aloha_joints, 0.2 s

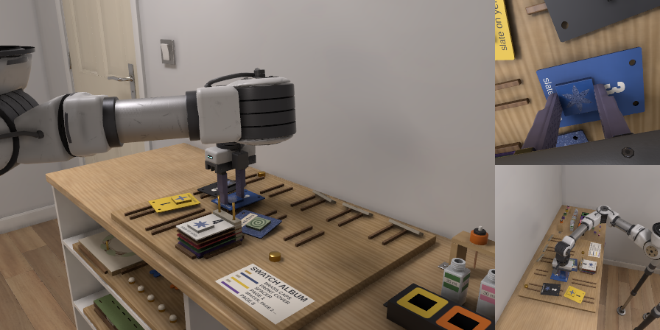R joints 41 93 -97 107 -89 82 -24, 713 102 47, 0 0 -100, 100 0 0, 37. Torso joints 646. Base. Camera 127 -674 448, 60 73 -32, 77 -64 -2
[0.714, 1.622, -1.701, 1.866, -1.556, 1.433, -0.424, 0.33, 0.646, 0.000, 0.000, 0.000]

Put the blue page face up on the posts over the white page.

[0.760, 1.683, -1.618, 1.918, -1.478, 1.490, -0.419, 0.01, 0.643, 0.000, 0.000, 0.000]
